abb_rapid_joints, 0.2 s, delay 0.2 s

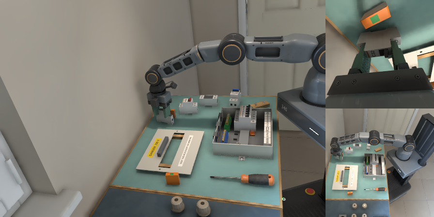R joints 30 78 35 0 67 105, 615 -316 59, 1 0 -100, -71 70 0, 45. Torso joints 547. Base. Camera 739 797 703, -10 -87 -49, -97 20 -16
MoveAbsJ [29.7,77.7,34.9,0.1,67.1,105.0], vmax, fine, tool0;
g_MoveTo 44.9;
Set_torso [547.3];
Set_base [0.0,0.0,0.0];

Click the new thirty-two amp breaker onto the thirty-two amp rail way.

MoveAbsJ [29.5,72.4,43.1,0.1,64.2,105.1], vmax, fine, tool0;
g_MoveTo 34.3;
